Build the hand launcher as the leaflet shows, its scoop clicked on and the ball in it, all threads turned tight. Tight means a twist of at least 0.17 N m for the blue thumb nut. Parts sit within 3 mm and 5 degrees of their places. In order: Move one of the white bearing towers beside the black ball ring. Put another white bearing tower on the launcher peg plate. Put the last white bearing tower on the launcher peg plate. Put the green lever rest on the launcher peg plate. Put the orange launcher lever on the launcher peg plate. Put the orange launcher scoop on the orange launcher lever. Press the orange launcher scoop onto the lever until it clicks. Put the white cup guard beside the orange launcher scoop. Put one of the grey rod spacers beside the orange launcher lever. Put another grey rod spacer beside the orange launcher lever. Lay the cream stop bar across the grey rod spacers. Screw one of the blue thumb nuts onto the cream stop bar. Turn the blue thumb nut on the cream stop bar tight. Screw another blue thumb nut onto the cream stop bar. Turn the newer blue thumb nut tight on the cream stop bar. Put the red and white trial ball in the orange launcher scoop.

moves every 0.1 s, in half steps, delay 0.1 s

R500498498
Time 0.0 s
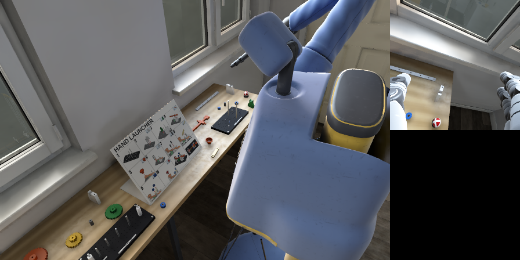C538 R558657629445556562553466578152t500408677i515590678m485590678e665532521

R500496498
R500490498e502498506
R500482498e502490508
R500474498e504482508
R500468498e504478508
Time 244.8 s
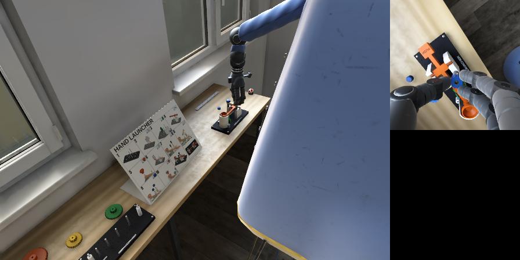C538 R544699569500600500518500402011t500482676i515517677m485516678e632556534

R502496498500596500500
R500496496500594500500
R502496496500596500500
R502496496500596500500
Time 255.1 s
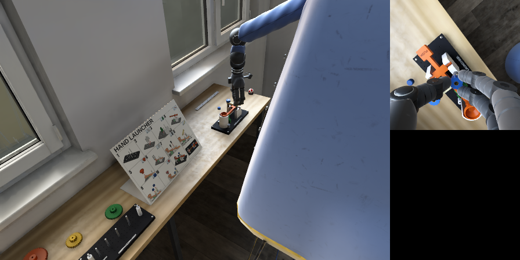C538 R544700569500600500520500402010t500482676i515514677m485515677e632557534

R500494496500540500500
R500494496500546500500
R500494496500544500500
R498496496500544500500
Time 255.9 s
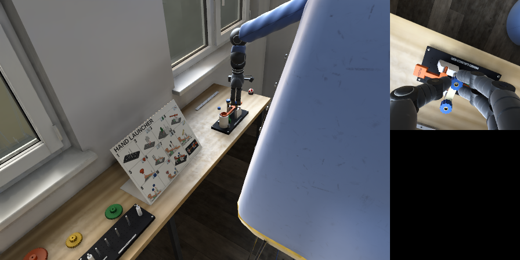C538 R545700569500600500468500405009t500482676i515511676m485517678e633559534

R494494498500512500500e492500502
R494494498500514502500
R494494498500516502500
R494494498500524500500
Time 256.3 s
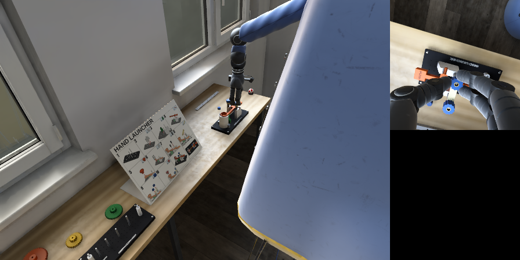C538 R545700569500600500459500409009t500483675i515511676m485517678e633558534

R494496498500530500500m500477491
R492494498502522500500
R492494498
hold
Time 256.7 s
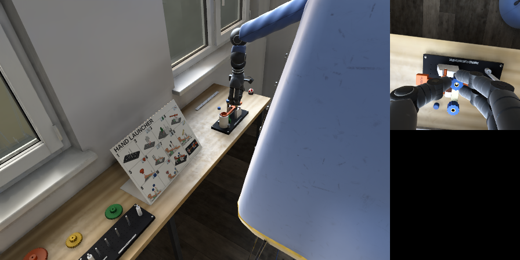C538 R545700569500600500446500416008t500483675i515510676m485518678e633559534

Ri500493497m500476490
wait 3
R496494496500500500500t500512495i500496498m500488495
R500494496500496500500t500501500i500499500m500499500
R500494496t500499500i500502500m500501500
R500492496t500497500i500503500m500502500
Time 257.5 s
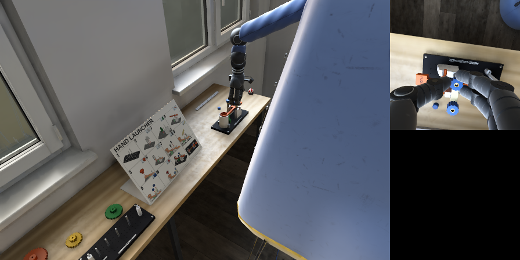C538 R545700569500600500448500415011t500481676i515510676m485519679e633559534

R498486498500504500500t500497500i500505500m500503500
R500480500500506500500t500495500i500510501m500505500
R506476510t500495500i500512501m500504499
R514476524504504500500t500497500m500502499
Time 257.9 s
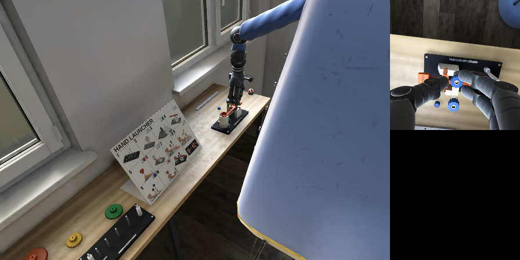C538 R545697569500600500446500416021t500477676i515517677m485523679e634558533

R529480556510506502500i500505501
R543486585518510504500t500496500i500506501m500504500e522488494
R552492599524512504500t500491500i500508500m500508500
R550496599526512506500i500508500
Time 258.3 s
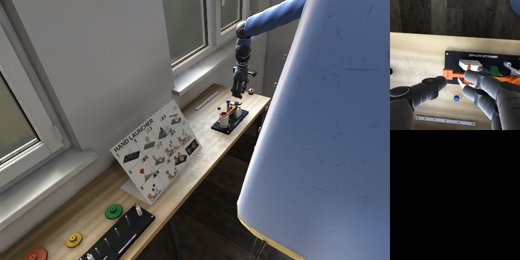C538 R553694584499600509441507420030t500473676i515526678m485526678e638556532

R550500599524514506500i500505500
R550500597520514504500
R550500601506512500500
R548500601492512498500
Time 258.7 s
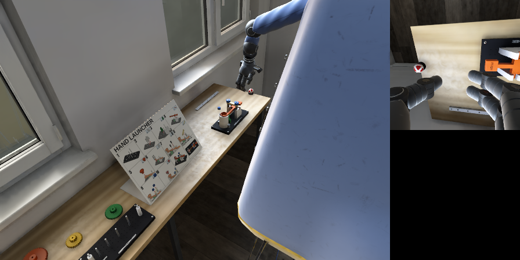C538 R564695607498597523433516428043t500466676i515532678m485532678e643556530

R541502593484512498500e418520527
R539504581482510498500e395510534
R533498573484510496500e380514532
R529494564488508496500e382524524
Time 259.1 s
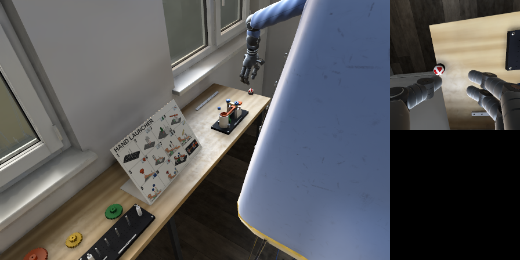C538 R573697628500600510427507432044t500466676i515532678m485532678e628558535

R527496554490508496500
R523496544494506498500
R519498534496504498500
R512498518
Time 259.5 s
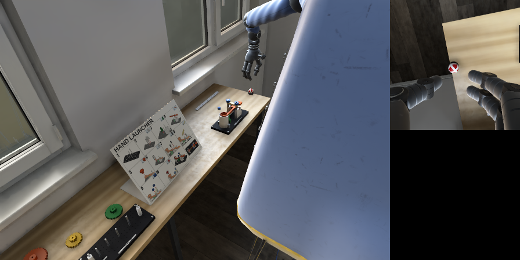C538 R579697640501600502424502435044t500466676i515532678m485532678e607563539

hold
hold
hold
R502498492
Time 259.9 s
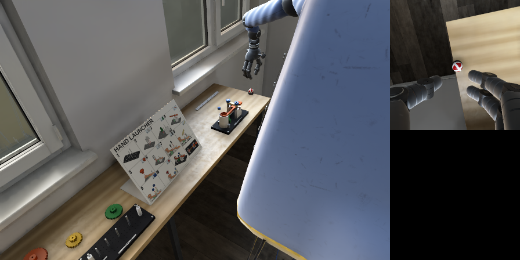C538 R579697642502600502424503436044t500466676i515532678m485532678e600566539

R500510492e464538499
R500528492e462554499
R502540492e462564497
R502534494e466558499
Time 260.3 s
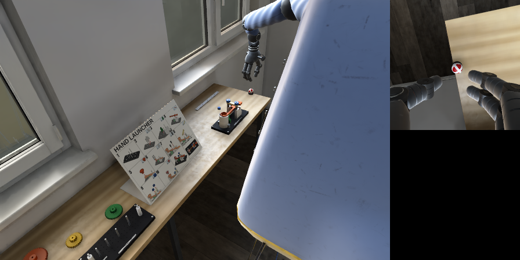C538 R579702642502600502424503436044t500466676i515532678m485532678e599570539

R502526494e470552498
R502524492e472552498
R500524492e470552498
R500520492e472550498
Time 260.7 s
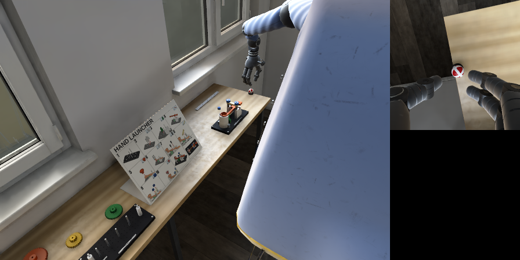C538 R579709642502600502424503436044t500466676i515532678m485532678e599577539

R502508492e476540500
R504498492500502500500e476530500
Re470522500
R502496492
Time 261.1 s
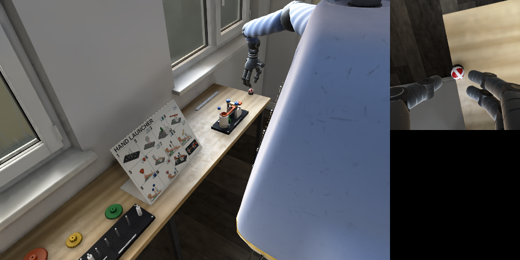C538 R579712642502600502423503436044t500466676i515532678m485532678e600581539

hold
R500502492
R500520492
R500542490
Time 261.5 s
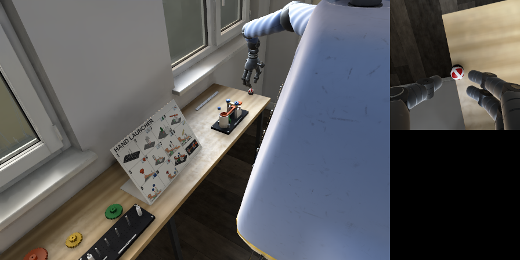C538 R579712642502600502423503436044t500466676i515532678m485532678e599581539

R500552490
R500550490t500502500i500498500m500498500
R502534490
R502518490e456548489
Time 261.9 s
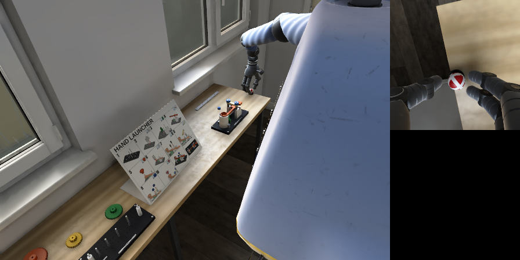C538 R578724642502600501423503436042t500466676i515532678m485531678e591591538

R502508490i500501500m500500501e460542489
R504504490t500507499i500495499m500495499e464536491
R504500490t500501500i500498500m500498500e470528492
Rt500503499i500497499m500496499e474526492
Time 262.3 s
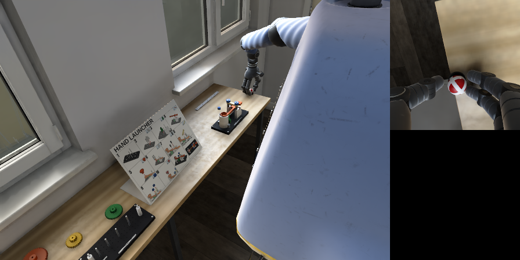C538 R579727642502600502423503436036t500470676i515529677m485529678e588596536

Rt500510497i500492498m500491498
R502496488t500513496i500490497m500489497
R502496488t500514496i500489498m500488497
Rt500507498i500494499m500493498
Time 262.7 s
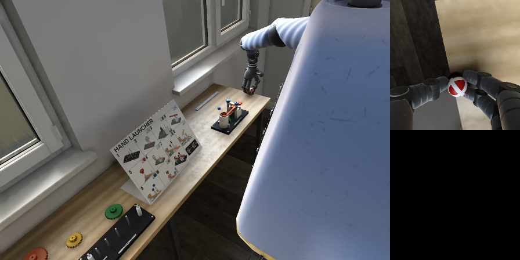C538 R579727642502600502423503436018t500480673i515522675m485521676e587596536

Rt500500501i500498501m500498500
Rt500494503i500503502m500503502
Rt500493504m500504503
hold
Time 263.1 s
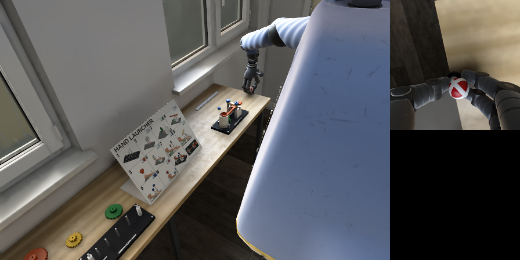C538 R578727642502600502423503436016t500480674i515520677m485519676e587596536

Rt500494502i500505501m500507501
R502496488i500505501m500508501
Rm500508501
Ri500504501m500507501
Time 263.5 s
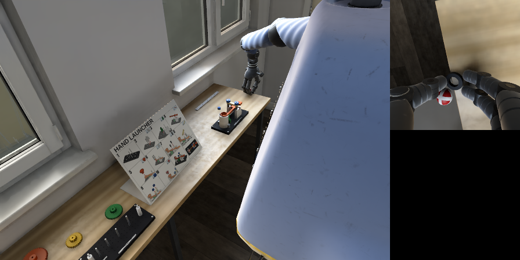C538 R579727642502600502423503436027t500474676i515523677m485524677e588596536

Rt500499500i500504501
Rm500505501
Ri500504501
hold
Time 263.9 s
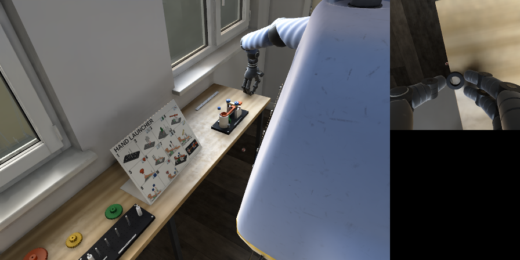C538 R579727642502600502423503436030t500473677i515525677m485527677e588596536

Rm500503502
Ri500503502
Rm500502502
hold
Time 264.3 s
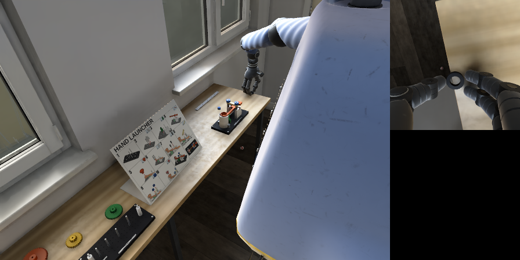C538 R579727642502600502423503436031t500473676i515526678m485527678e588596536

hold
Rm500502501
hold
hold
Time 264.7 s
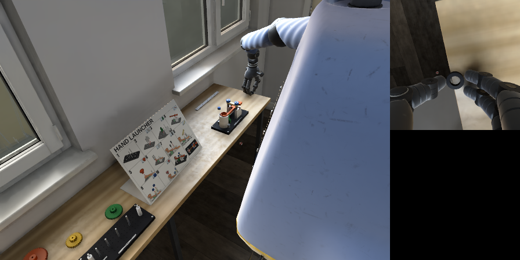C538 R579727642502600502423503436031t500473676i515526679m485527679e587596536

Ri500503500
hold
hold
hold
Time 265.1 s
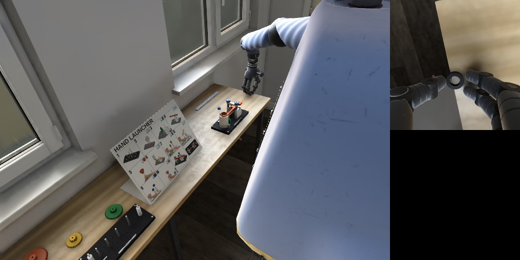C538 R579727642502600502423503436031t500473676i515528678m485526678e588596536

Ri500501500m500502500
Ri500500501
Ri500499500
hold
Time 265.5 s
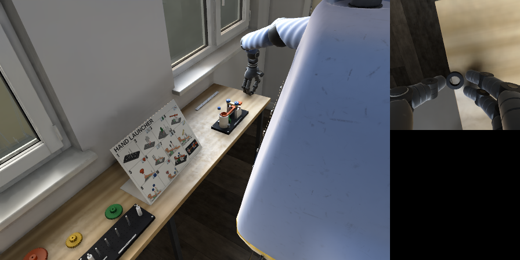C538 R579727642502600502423503436032t500473676i515528678m485527678e588596536

hold
Rm500501500
hold
Ri500499500m500501501
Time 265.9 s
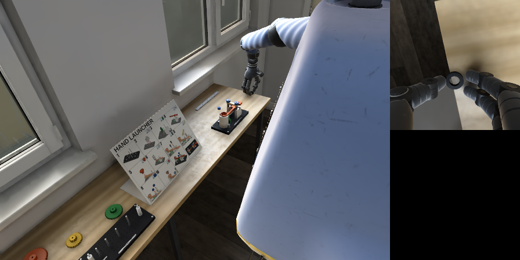C538 R579727642502600502423503436031t500473676i515527678m485527678e587596536

hold
Rm500500501
Ri500498501
hold
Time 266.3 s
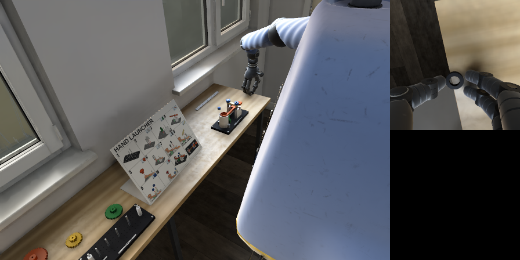C538 R579727642502600502423503436031t500473676i515527678m485527678e587596536

Ri500499500
hold
hold
hold
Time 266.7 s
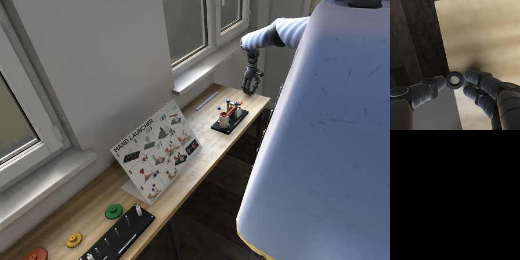C538 R578727642502600502423502436031t500473677i515526678m485526678e587596536

hold
hold
R502498490500500498500
Ri500501500
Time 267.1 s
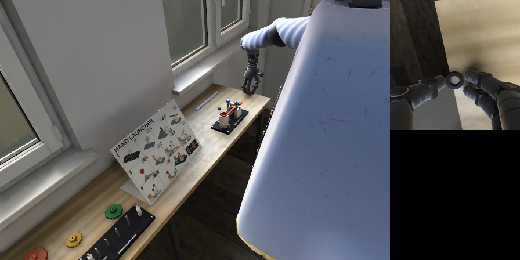C538 R579727642502600502423502436031t500473677i515526678m485527678e588596536

Rm500499500
hold
hold
hold
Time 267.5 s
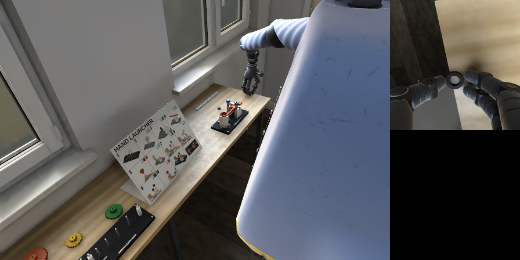C538 R578727642502600501423502436030t500473677i515526678m485526678e586597536

hold
hold
hold
hold
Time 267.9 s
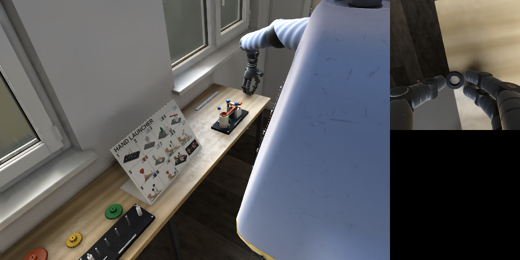C538 R578727642502600501423502436030t500473677i515526678m485526678e586597536

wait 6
R502498488
R502498486
R502498486500500500500m500501500
hold
